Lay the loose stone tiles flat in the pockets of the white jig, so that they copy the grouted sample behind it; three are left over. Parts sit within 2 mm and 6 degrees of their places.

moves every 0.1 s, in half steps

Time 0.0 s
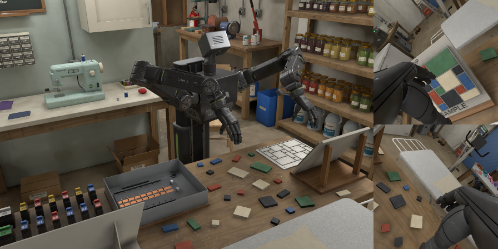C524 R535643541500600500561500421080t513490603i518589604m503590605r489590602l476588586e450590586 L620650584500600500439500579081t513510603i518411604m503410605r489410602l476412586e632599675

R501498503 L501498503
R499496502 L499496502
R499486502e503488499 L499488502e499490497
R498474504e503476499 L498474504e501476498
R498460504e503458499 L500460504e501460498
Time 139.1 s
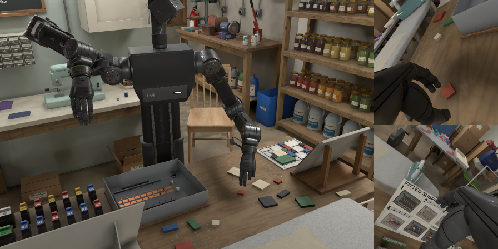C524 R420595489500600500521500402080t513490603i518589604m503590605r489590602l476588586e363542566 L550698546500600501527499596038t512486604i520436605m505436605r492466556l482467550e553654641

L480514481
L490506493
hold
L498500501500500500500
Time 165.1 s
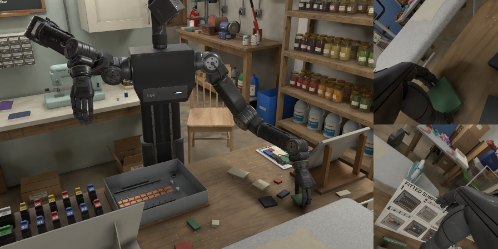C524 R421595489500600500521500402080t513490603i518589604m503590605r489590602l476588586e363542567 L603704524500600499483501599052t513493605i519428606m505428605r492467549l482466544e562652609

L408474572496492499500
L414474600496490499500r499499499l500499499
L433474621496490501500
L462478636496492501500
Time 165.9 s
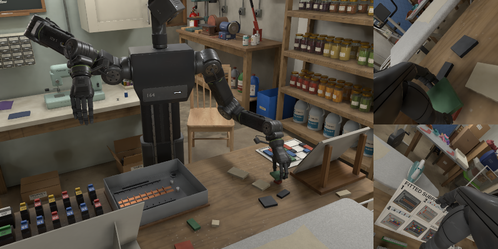C524 R420595489500600500521500402080t513490603i518589604m503590605r489590602l476588586e363542566 L592698561501600495474505596052t512493605i519428606m505428605r491465547l482465543e548654646

L551490641498490499500
L561492639498492499500
L566492635496492499500
L571494631496492499500
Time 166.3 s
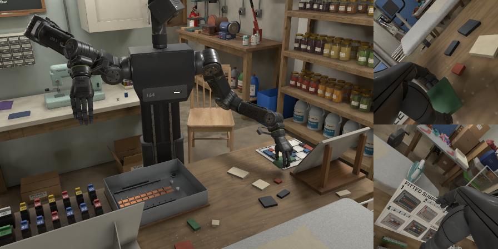C524 R420595489500600500521500402080t513490603i518589604m503590605r489590602l476588586e363542566 L601697582502600493469507595052t512493605i519428606m505428605r492465547l482465543e546647661

L575496630496490499500e496460551
L576496628498490499500e499468540
L580498627497490497500
L582500624497490497500
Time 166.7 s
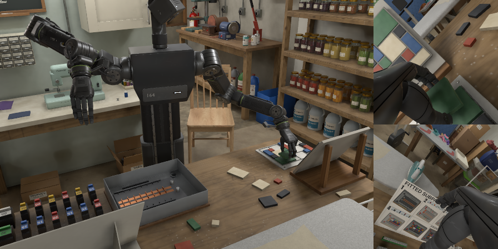C524 R420595489500600500521500402080t513490603i518589604m503590605r489590602l476588586e363542566 L613696602503600491465510593052t512493605i519428606m505428605r491465547l482465543e545641668

L585502623497490497500
L587504621498490499500
L586506617498490499500
L580508604497490497500
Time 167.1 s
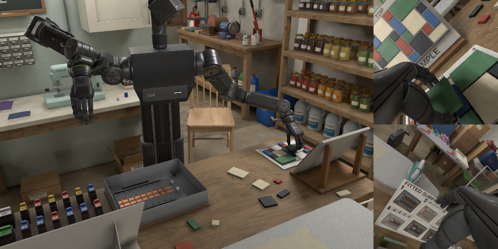C524 R420595489500600500521500402080t513490603i518589604m503590605r489590602l476588586e363542566 L627697621504599489460512591052t512493605i519428606m505428605r492465547l482465543e549639669

L567510587
L549512563499494498500
L532512541
L517510522
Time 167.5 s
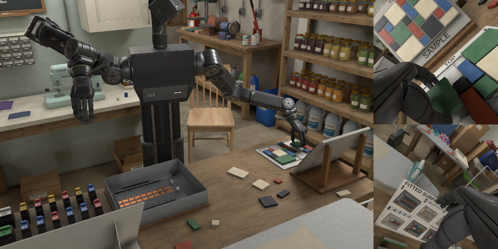C524 R421595490500600500521500402080t513490603i518589604m503590605r489590602l476588586e363542566 L635699631505599488457513590052t512493605i519428606m505428605r492465547l482465543e554638666

hold
hold
hold
hold
L499504502500498500500
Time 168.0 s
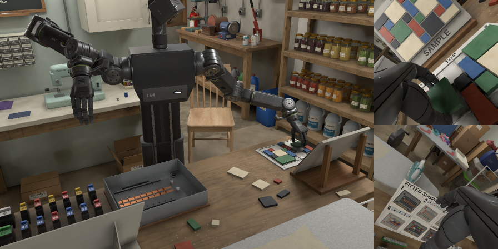C524 R421595489500600500521500402080t513490603i518589604m503590605r489590602l476588586e363542566 L635700631506599489457513589052t512493605i519428606m505428605r492465547l482465543e555638665

L499512502
L499516502t502486499r500499500
L498516501
L498512501
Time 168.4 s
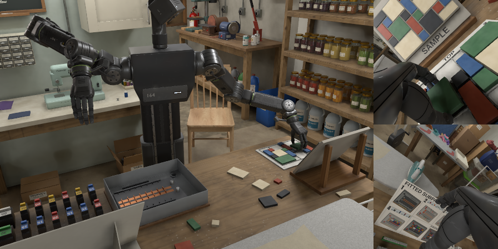C524 R421595489500600500521500402080t513490603i518589604m503590605r489590602l476588586e363542566 L635702632506599488456513589052t513493605i519428606m505428605r492464547l482465543e555639664

Lt500490499i500505499m500506499
Lt500497500i500502500m500502500
Lt499500500i500499500m500499500
L498500501t500501500i500498500m500498500
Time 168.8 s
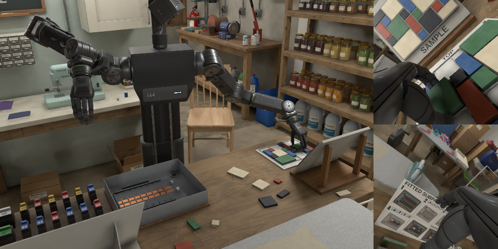C524 R421595489500600500521500402080t513490603i518589604m503590605r489590602l476588586e363542566 L635703632506599489456513589055t512495605i520427606m505427606r492464547l482465543e555639664

Lt500501500i500498500m500498500
Lt500502500i500497500m500498500
Lt500503500i500498500m500497500r500502502l500501501
Lr500502503l500502505
Li500499500r500501505l500501504
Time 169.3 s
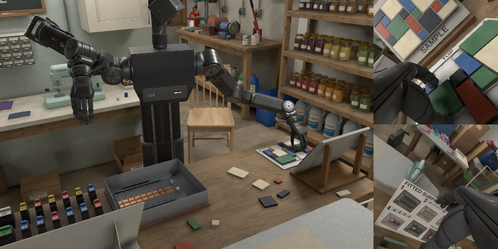C524 R420595489500600500521500402080t513490603i518589604m503590605r489590602l476588586e363542566 L635703632506599489456513589060t513497605i520424606m505424605r492466549l482466545e555640664

hold
Lr500500502l500500501
Lr500500502l500500501
Ll500500501
Lr500500502l500500501
Lr500500502l500500501
L501496502
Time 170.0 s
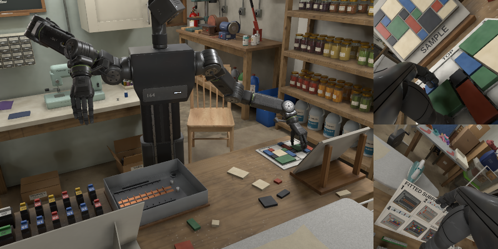C524 R420595489500600500521500402080t513490603i518589604m503590605r489590602l476588586e363542566 L635703632506599489456513589061t513498605i520424606m505424605r492466555l481466549e555640664

L501486502l501501502
L496476499l501501501
L478464490500508500500
L457460475500516500500t500503500i500497500m500497500
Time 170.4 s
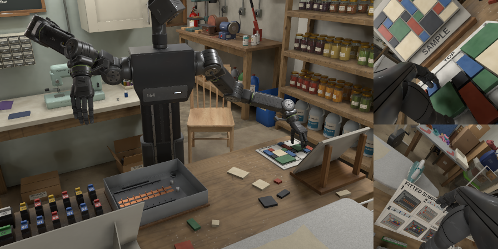C524 R421595489500600500521500402080t513490603i518589604m503590605r489590602l476588586e363542566 L634701631506599489457513589061t513498605i520424606m505424605r492466555l482467550e554639665

L425462457502530501500
L397468440504540501500t500503500
L378476429505548503500
L370482423505552503500
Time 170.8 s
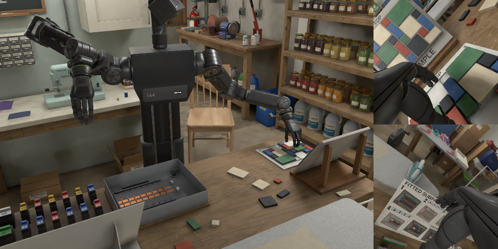C524 R420595490500600500521500402080t513490603i518589604m503590605r489590602l476588586e363542566 L621695623504599490474510596068t512501605i520421606m505421605r492466555l482467550e548637671

L365488420503554503500e465488525
L365492420503554503500
L365496420505554503500
L364498418504554501500
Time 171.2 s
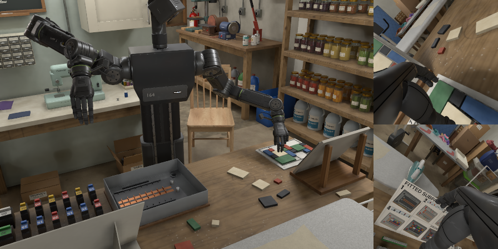C524 R420595489500600500521500402080t513490603i518589604m503590605r489590602l476588586e363542566 L601694611501600493502507600068t512501605i520421606m505421605r492466555l482467550e543635674

L364500418504554501500
L364502418504554501500
L365504420504554501500
L365508420504554501500
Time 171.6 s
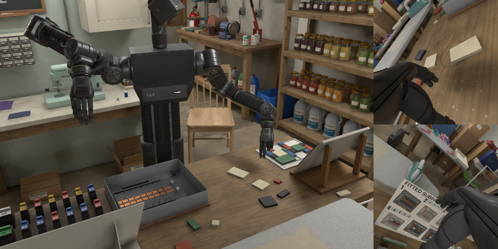C524 R420595489500600500521500402080t513490603i518589604m503590605r489590602l476588586e363542566 L580694598500600496530504595068t512501605i520421606m505421605r492466555l482467550e542636675

L365512422504552501500
L368514424504552499500
L382518430502546499500
L400520441502540499500
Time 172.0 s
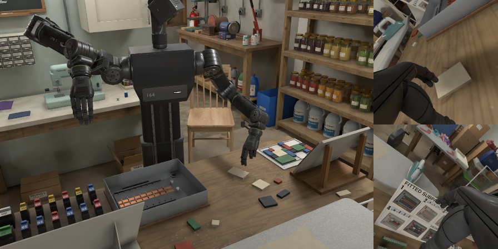C524 R420595489500600500521500402080t513490603i518589604m503590605r489590602l476588586e363542566 L560696586500600499554501584068t512501605i520421606m505421605r492466555l482467550e546639670

L428520458502530499500
L453520474502520499500
L473514487
hold
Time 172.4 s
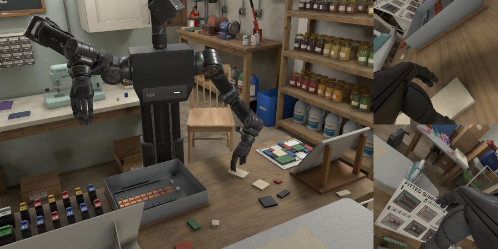C524 R420595489500600500521500402080t513490603i518589604m503590605r489590602l476588586e363542566 L551699580500600500565500576068t512501605i520421606m505421605r492466555l482467550e548642666

L496504499498502501500
hold
hold
hold
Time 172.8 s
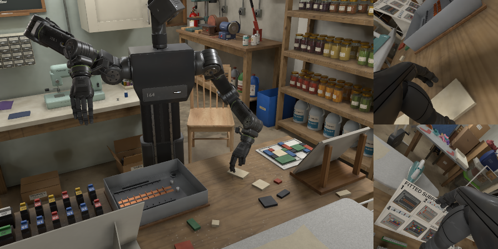C524 R420595489500600500521500402080t513490603i518589604m503590605r489590602l476588586e363542566 L550700580500600500566500575068t512501605i520421606m505421605r492466555l482467550e548642665

L501510498
L505522494
L505528494502498499500
L503530497
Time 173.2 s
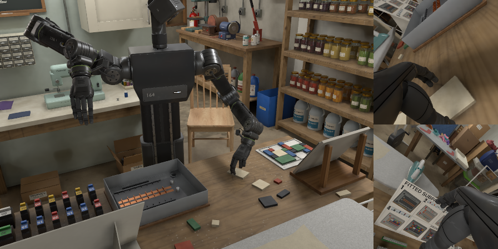C524 R420595489500600500521500402080t513490603i518589604m503590605r489590602l476588586e363542566 L551703579500600500566500576068t512501605i520421606m505421605r492466555l482467550e548643664

L502526499
L501522502500500500500t500498500i500502500m500503500e490510495
L501514502t500492500i500507500m500508500
L501508502t500489500i500511500m500510500
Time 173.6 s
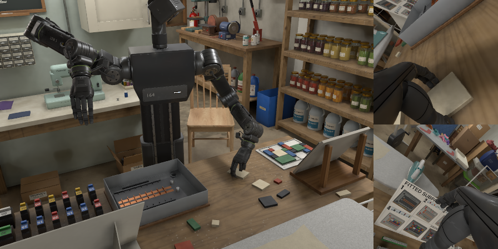C524 R420595489500600500521500402080t513490603i518589604m503590605r489590602l476588586e363542566 L551706579500600500565500576058t513497605i520426606m505426605r492466555l482467550e547645663

L501504502t500496500i500501500m500502500
Lt500492500i500502500m500503499r500500498l500499498
Lt501487500i500504500m500505499l501500498
Lm500506499r500500497l501500498
Lt501487499i500507500m500508499l500500498
